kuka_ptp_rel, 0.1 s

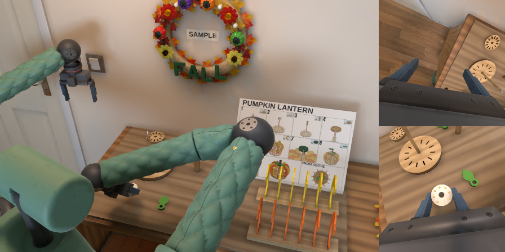R joints 107 2 -100 131 65 -97 128, 478 188 86, 64 1 -77, 3 -100 1, 47. L joints 118 78 -96 106 101 -109 54, 639 574 265, 0 0 -100, 42 -91 0, 110. Torso joints 516. Camera -173 -580 1022, 66 49 -57, 57 -82 -5

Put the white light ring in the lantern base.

R: PTP_REL {A1 0.92, A2 0.84, A3 1.31, A4 -2.32, A5 1.17, A6 0.70, A7 -3.26}
R: GRIP(36.8)
